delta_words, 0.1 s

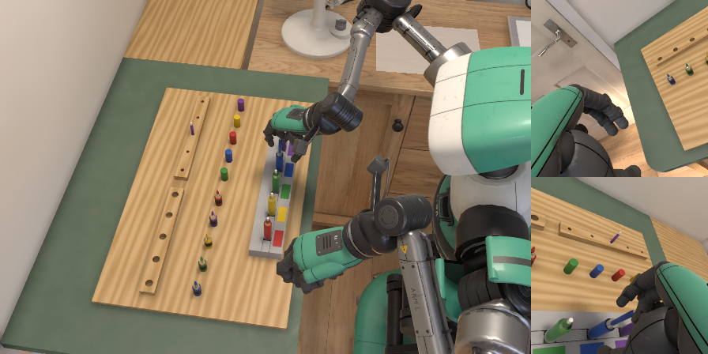R 36 993 822, -7 100 5, -78 -9 62, 31, tips 15 15 125, 15 78 126, 6 44 73, -10 41 65, -21 39 59. L 75 841 443, 1 100 1, 100 -1 -1, 42, tips 15 -18 124, 23 -75 125, 6 -75 125, -10 -40 66, -21 -39 59. Base. Camera 1121, 0 80 60, 100 0 0

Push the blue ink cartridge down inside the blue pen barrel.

R down 14 tipaway 0 open 1t500500500m499501500r500499501l500500500 L right 0t500501500i500500500m500500500r500500500l500500500 B500500500
